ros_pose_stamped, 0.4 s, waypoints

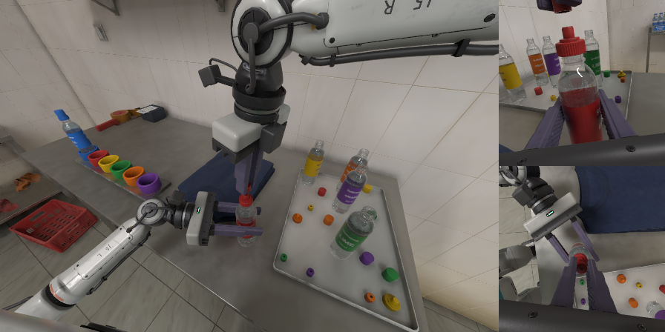R 391 86 247, 6 12 -99, 89 -45 0, 16. L 395 59 109, 25 -95 -17, -97 -25 0, 50. Base. Head 14 40. Camera 152 21 506, 74 18 -64, 24 -97 0
right_pose: {position: {x: 0.3912, y: 0.0862, z: 0.2466}, orientation: {x: -0.851, y: -0.521, z: -0.058, w: 0.035}}
right_gripper: {position: 0.0165}
left_pose: {position: {x: 0.3952, y: 0.0589, z: 0.1091}, orientation: {x: 0.606, y: -0.467, z: 0.511, w: 0.394}}
left_gripper: {position: 0.0502}
base: {forward: 0.0000, left: 0.0000, turn_left: 0.000}
head: {pan: 0.240, tilt: 0.700}

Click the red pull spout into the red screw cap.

right_pose: {position: {x: 0.3898, y: 0.0875, z: 0.2417}, orientation: {x: -0.851, y: -0.521, z: -0.058, w: 0.038}}
right_gripper: {position: 0.0095}
left_pose: {position: {x: 0.3955, y: 0.0586, z: 0.1091}, orientation: {x: 0.606, y: -0.467, z: 0.510, w: 0.393}}
left_gripper: {position: 0.0459}
base: {forward: -0.0001, left: 0.0000, turn_left: 0.000}
head: {pan: 0.242, tilt: 0.700}
